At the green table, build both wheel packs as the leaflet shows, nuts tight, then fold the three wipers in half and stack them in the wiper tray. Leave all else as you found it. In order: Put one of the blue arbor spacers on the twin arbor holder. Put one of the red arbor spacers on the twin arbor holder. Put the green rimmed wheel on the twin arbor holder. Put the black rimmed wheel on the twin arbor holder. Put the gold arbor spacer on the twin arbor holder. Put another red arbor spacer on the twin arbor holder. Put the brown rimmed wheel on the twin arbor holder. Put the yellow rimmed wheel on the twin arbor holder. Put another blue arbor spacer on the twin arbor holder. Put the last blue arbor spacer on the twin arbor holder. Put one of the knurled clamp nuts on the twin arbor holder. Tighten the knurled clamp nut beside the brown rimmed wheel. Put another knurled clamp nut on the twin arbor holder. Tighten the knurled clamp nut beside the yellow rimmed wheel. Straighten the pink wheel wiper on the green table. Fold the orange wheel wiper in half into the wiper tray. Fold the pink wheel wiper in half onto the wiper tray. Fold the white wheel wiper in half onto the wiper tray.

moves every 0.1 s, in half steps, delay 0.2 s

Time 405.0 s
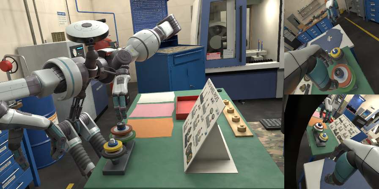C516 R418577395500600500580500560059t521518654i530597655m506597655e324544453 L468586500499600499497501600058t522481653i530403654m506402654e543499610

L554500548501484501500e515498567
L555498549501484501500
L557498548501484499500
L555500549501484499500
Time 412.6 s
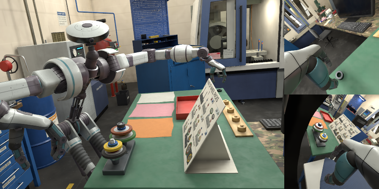C516 R418577395499600500580501560059t521518654i530597655m506597655e324544453 L640612688499600500408499540032t521478653i522405655m509446593e511555742

hold
hold
L500504497499500499500
L500510494t500499500i500502500
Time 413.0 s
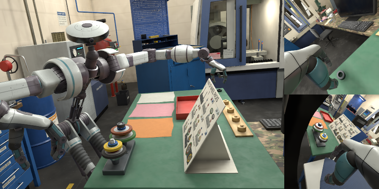C516 R418577395500600500580500560059t521518654i530597655m506597655e324544453 L641612689500600501408499539032t521478653i522405655m509446593e512554741

L498516493t500497500i500503500
L498520490t500499500i500501500
L499526489t500498500i500502500
L500530492t499500500i499500500
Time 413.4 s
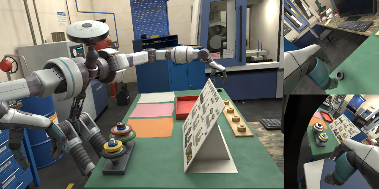C516 R418577396500600500580500560059t521518654i530597655m506597655e324544453 L641615688500600500408500540030t522477653i522407655m509446593e512554742

L501530496t500501500i499500500
L501526499497500500500t500501500i500499500
L500520500i500500499
L499514501i500501500
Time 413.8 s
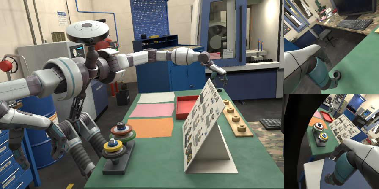C516 R418577395500600500580500560059t521518654i530597655m506597655e324544453 L641620686500600500408500539030t521477653i522407655m509446593e513554741

L499506499
hold
L500500500
hold
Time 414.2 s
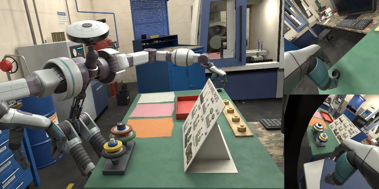C516 R418577396500600500580500560059t521518654i530597655m506597655e324544453 L641623686500600499408500539030t521477653i522407655m509446593e513555741

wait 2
L500502500
L500506500
L501510499
L501512499
L500512500
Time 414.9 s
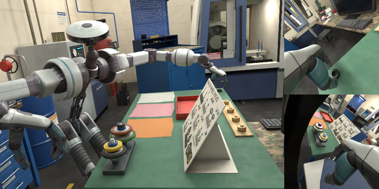C516 R418577395500600500580500560059t521518654i530597655m506597655e324544453 L641624686500600499408500539030t521477653i522408655m509446593e513555741

L500512500
L500510500
L500508500
L500508500
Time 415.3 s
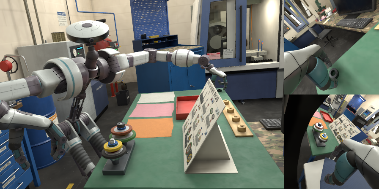C516 R418577395500600500580500560059t521518654i530597655m506597655e324544453 L641626686500600499408500539030t521477653i522408655m509446593e513555740

L500506500
L500504500
L500504500
L500506500i500499500
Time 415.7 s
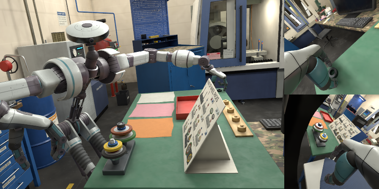C516 R418577395500600500580500560059t521518654i530597655m506597655e324544453 L641628686500600499408500539030t521477653i522408655m509446593e513555740

L500500500
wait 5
Lt500499500i500501500
Lt500495500i500505500
hold
Lt500495500i501505500
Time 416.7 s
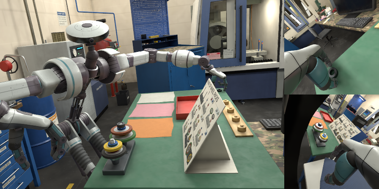C516 R418577395500600500580500560059t521518654i530597655m506597655e324544453 L641628686500600499408500539030t521477653i522407655m509446593e513555740

Lt500496500i501505500
Lt500501500i501505500
Li500505500
Li500505500
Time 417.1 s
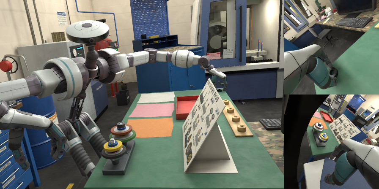C516 R418577395500600500580500560059t521518654i530597655m506597655e324544453 L641628686500600499408500539022t521472653i523412655m509446593e513555740

Li500506500
Lt500497499i500503499
Lt501492499i501506498m500500498
Lt501488498i502509497m500501496
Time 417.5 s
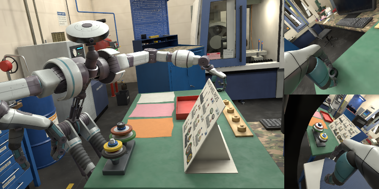C516 R418577395500600500580500560059t521518654i530597655m506597655e324544453 L641627686500600499408501539022t521473653i523417655m509446593e513555740

Lt501488498i502511497
Lm500500496
Lm500500496
Lm500500496
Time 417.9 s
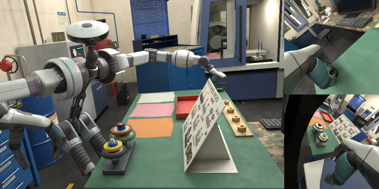C516 R418577395500600500580500560059t521518654i530597655m506597655e324544453 L641628686500600499408500539018t521471653i524418654m509446590e513555740

Lm500500496
hold
Lm500500496
hold
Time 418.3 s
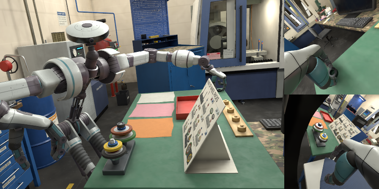C516 R418577395500600500580500560059t521518654i530597655m506597655e324544453 L641628686500600499408500539018t521471653i524418654m509446584e513555740

Lm500499497
hold
L500498500
L500494500
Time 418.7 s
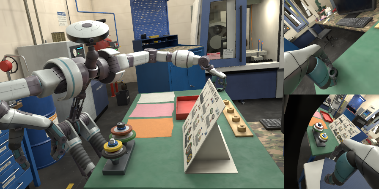C516 R418577395500600500580500560059t521518654i530597655m506597655e324544453 L641628686500600499408500539019t521471653i523418654m509445580e513555740

L500488500
L500482500m500499499
L497480500
L496478502
L493476502
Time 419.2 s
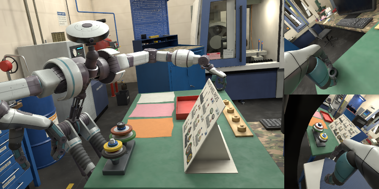C516 R418577395500600500580500560059t521518654i530597655m506597655e324544453 L641626686500600499408500539019t521471653i523418654m509445579e513554741

L487472502
L483468504
L483464504
L487474502
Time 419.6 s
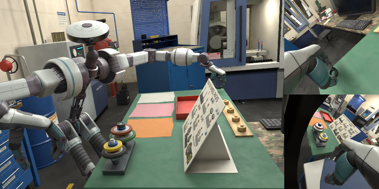C516 R418577395500600500580500560059t521518654i530597655m506597655e324544453 L640621686500600499408500539019t521471653i523418654m509444579e511555742

L494488500
hold
hold
L493494493500502500500
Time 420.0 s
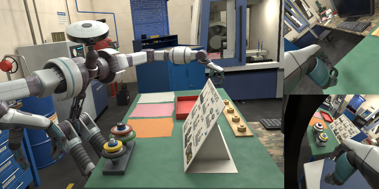C516 R418577395500600500580500560059t521518654i530597655m506597655e324544453 L637615687500600499408501539019t521471653i523418654m509444579e509555744

L481486486
L467476476500504500500
L458468468501506501500
L450460460501508501500t503489498i501510498
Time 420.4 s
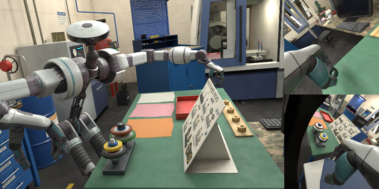C516 R418577396499600500580501560059t521518654i530597655m506597655e324544453 L635615686500600499408500540019t521471653i523418654m509444579e508555744

L445458454500508500500
L442460451500508500500e479510511
L440464450501508501500e484512509
L442470445500508503500e489508506
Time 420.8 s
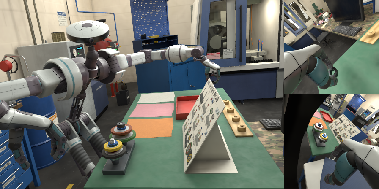C516 R418577395500600500580500560059t521518654i530597655m506597655e324544453 L625607678500600500411500545019t522471653i523418655m509444579e503556747

L443474441499508501500e495500503
L444480437499508501500e495502503
L442486435499508501500
L442488435499508501500t500489498
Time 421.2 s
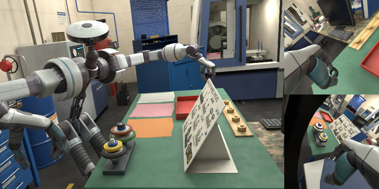C516 R418577396500600500580500560059t521518654i530597655m506597655e324544453 L613601666500600501413500550019t523471653i523418655m509444579e500557749

L444488434499508501500
L444488434500508500500
L442488433501508501500
L442488435499508501500
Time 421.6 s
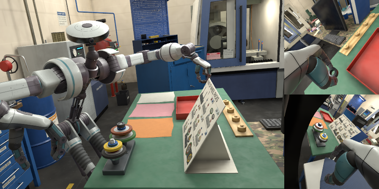C516 R418577395499600500580501560059t521518654i530597655m506597655e324544453 L601598653500600500416500554019t522471653i523418655m509444579e500557749

L444488434499508501500e514500491
L444488434499508501500e518498489
L444486434499508501500e522496485
L442488435499508501500
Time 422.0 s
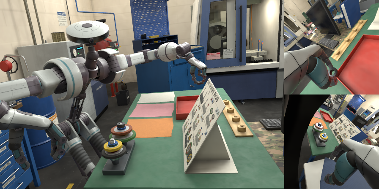C516 R418578395499600500580501560059t521518654i530597655m506597655e324544453 L589596639500600501419500559019t522471653i523418655m509444579e502556748

L442488435500508500500
L444488434500508500500
L444488434500508503500
L442488433500508503500
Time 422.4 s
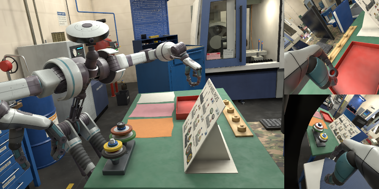C516 R418577396499600500580501560059t521518654i530597655m506597655e324544453 L578593625501600500423500563019t522471653i523418655m509444579e507555745

L444488434499508501500
L442488435500508500500
L442486435500508500500
L442486433499508501500
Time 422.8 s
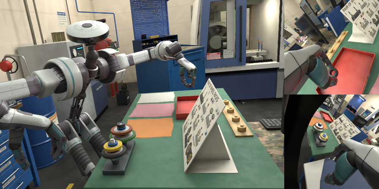C516 R418577395499600500580501560059t521518654i530597655m506597655e324544453 L566591611500600501426500568019t522471653i523418655m509444579e515551739

Re501500501 L444488434499506501500e544474456
L442490435500506500500
L442486435500508500500
L441488434499510501500
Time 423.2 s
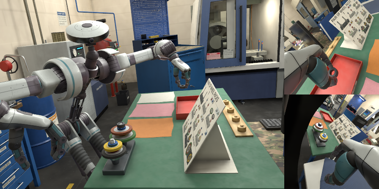C516 R418577395499600500580501560059t521518654i530597655m506597655e324544453 L554588598500600501430499571019t522471653i523418655m509444579e524547731

L444488434499508501500
L445490432500508500500e549466433
L445490432500508500500e547462426
L446492431e546464418
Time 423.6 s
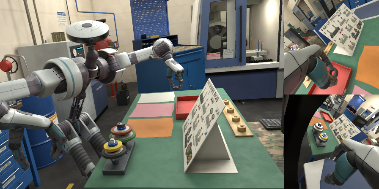C516 R418577395499600500580501560059t521518654i530597655m506597655e324544453 L542586584500600500434500575019t522471653i523418655m509444579e534542719

L448496429499504501500e545470414
L449498428e541466406
L452498428
L452498428500502500500
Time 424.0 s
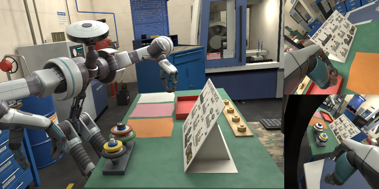C516 R418577395499600500580501560059t521518654i530597655m506597655e324544453 L531584569500600501437500578019t522471653i523418655m509444579e545534702

L452498428500504500500
L450498426e527472398
L452500428499502501500e518470396
L450500426497504500500e514476397
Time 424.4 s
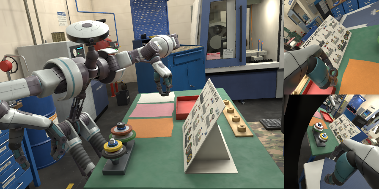C516 R418577395499600500580501560059t521518654i530597655m506597655e324544453 L521584554500600501438499579019t522471653i523418655m509444579e552528681

L450500426e509482393
L452500428500502500500e506482393
L452498428500502500500e500478395
L452498428
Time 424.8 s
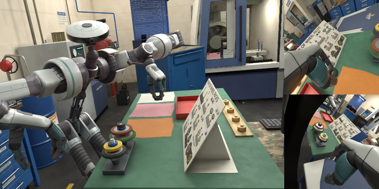C516 R418578396499600500580501560059t521518654i530597655m506597655e324544453 L511584539500600500440500580019t522471653i523418655m509444579e556523659

L452498428499504499500
L452498428e487490400
L452500428499504501500e482484406
L450500426e479488406
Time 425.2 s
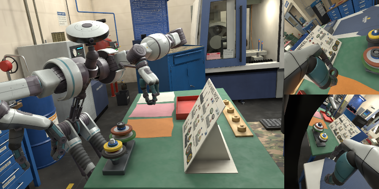C516 R418577395499600500580501560059t521518654i530597655m506597655e324544453 L501584523500600501441500581019t522471653i523418655m509444579e556519637

L452498428e478496408
L452498428499502499500e473494409
L452500428499504499500e469496411
L452500428e468498415
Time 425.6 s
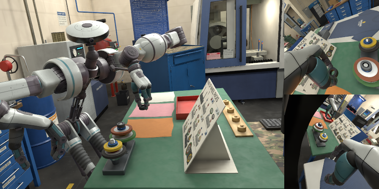C516 R418577395499600500580501560059t521518654i530597655m506597655e324544453 L491584508500600501443499582019t522471653i523418655m509444579e552517617

L452498428499502501500e465500418
L452500428499502501500e463498421
L450500426497504500500e460502422
L452498428e457502425
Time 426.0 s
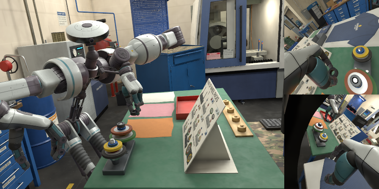C516 R418577395499600500580501560059t521518654i530597655m506597655e324544453 L481584493500600501444499583019t522471653i523418655m509444579e546516599

L451500429e456500429
L452500428500502500500
L452500428500504500500
L456506435
